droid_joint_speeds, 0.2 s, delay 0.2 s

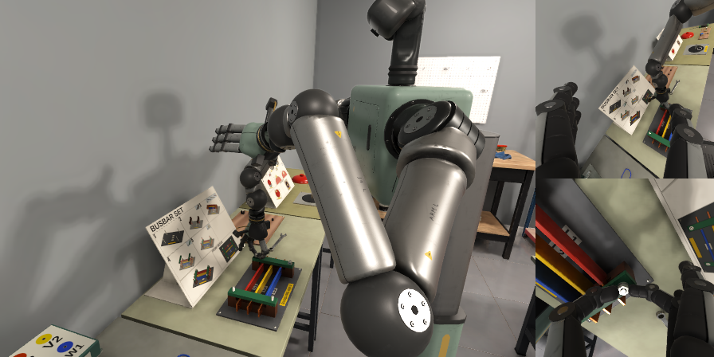R joints 68 50 -106 106 -62 -22 -162, 411 -257 904, 0 -1 -100, 57 -82 1, 11, tips 0 -17 129, 23 82 144, 0 12 131, -23 81 144. L joints 41 49 -11 144 -69 0 163, 433 47 1381, 37 -85 -37, -88 -21 -42, 126, tips 0 76 145, 23 -74 147, 0 -74 147, -23 -74 147. Torso joints 931. Base. Camera 395 782 1548, -2 -95 -31, -100 2 1

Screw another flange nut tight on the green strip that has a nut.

[-0.13, -0.10, 0.17, -0.05, -0.24, -0.16, 1.44, 1.00, 0.000, 0.011, -0.003, 0.000, -0.010, 0.005, 0.000, -0.010, -0.005, 0.000, -0.005, 0.000, 0.01, 0.00, 0.00, 0.00, 0.00, 0.00, 0.00, 0.00, 0.000, 0.000, 0.000, 0.000, 0.000, 0.000, 0.000, 0.000, 0.000, 0.000, 0.000, 0.000, 0.000, 0.000, 0.000, 0.00]
